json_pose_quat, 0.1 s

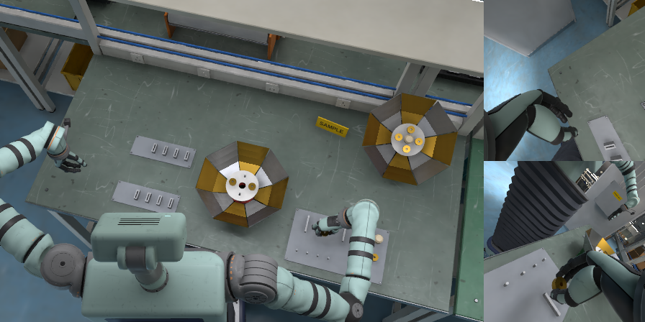R 238 -468 103, -1 0 -100, 8 100 0, 18, tips 12 23 105, 20 53 106, 5 55 105. L 429 319 217, -1 -59 -80, 15 -80 59, 16, tips 13 -25 105, 20 -54 105, 6 -54 106. Base. Camera -234 -222 1718, 41 1 -91, 0 -100 -1
{"right": {"position": [0.238, -0.468, 0.103], "rotation": [0.004, -0.039, -0.999, 0.002], "gripper": 0.018, "thumb": [0.012, 0.023, 0.105], "index": [0.020, 0.053, 0.106], "middle": [0.005, 0.055, 0.105]}, "left": {"position": [0.429, 0.319, 0.217], "rotation": [0.311, 0.947, 0.070, -0.029], "gripper": 0.016, "thumb": [0.013, -0.025, 0.105], "index": [0.020, -0.054, 0.105], "middle": [0.006, -0.054, 0.106]}, "base": [0.000, 0.000, 0.000]}

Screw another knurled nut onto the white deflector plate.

{"right": {"position": [0.267, -0.431, 0.127], "rotation": [0.000, 0.101, -0.995, -0.002], "gripper": 0.003, "thumb": [0.014, 0.035, 0.102], "index": [0.019, 0.046, 0.104], "middle": [0.005, 0.050, 0.103]}, "left": {"position": [0.429, 0.320, 0.217], "gripper": 0.017, "index": [0.020, -0.053, 0.105]}}
